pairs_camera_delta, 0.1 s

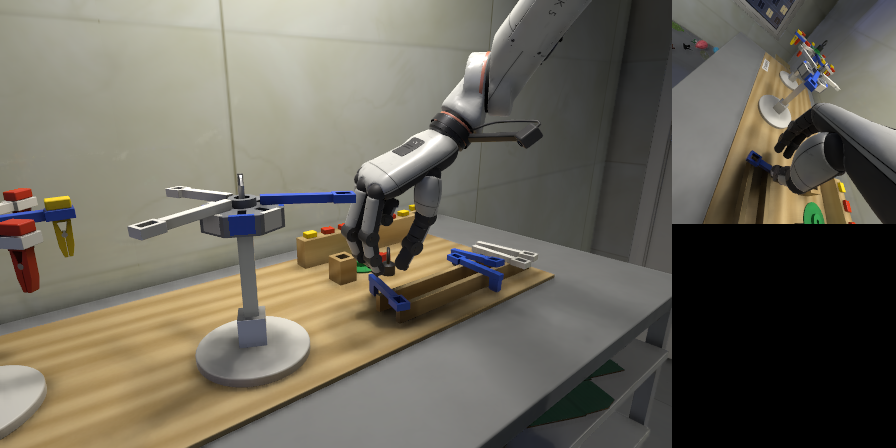R 79 52 629, -9 93 35, -95 3 -32, 23, tips 22 44 177, 33 89 178, 9 89 178, -14 57 94, -30 55 84. Base. Camera 329, -2 -96 -29

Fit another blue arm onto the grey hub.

position x=+0 y=+2 z=+0 rotation rx=+0.2 ry=+0.0 rz=+0.0 grip=+1 thumb thumb_x=+0 thumb_y=+0 thumb_z=+0 index index_x=+0 index_y=+0 index_z=+0 middle middle_x=+0 middle_y=+0 middle_z=+0 ring ring_x=+0 ring_y=+0 ring_z=+0 little little_x=+0 little_y=+0 little_z=+0 | base forward=+0 left=+0 turn_left=+0.0
